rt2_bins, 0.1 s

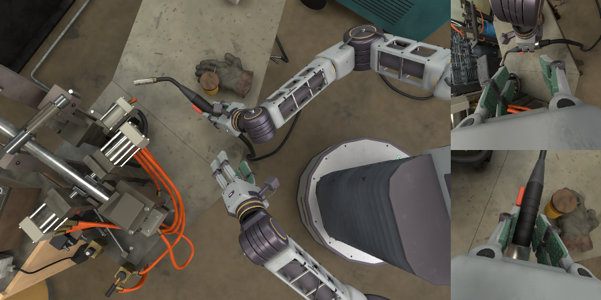R 624 -417 107, 43 -42 -80, -77 -64 -8, 34. L 617 -230 293, 13 -71 -69, -68 44 -58, 60. Camera 639 -174 1082, -2 -13 -99, -98 20 0

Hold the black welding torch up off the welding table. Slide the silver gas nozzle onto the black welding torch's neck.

0 130 126 114 130 132 130 255 128 128 128 128 128 128 118
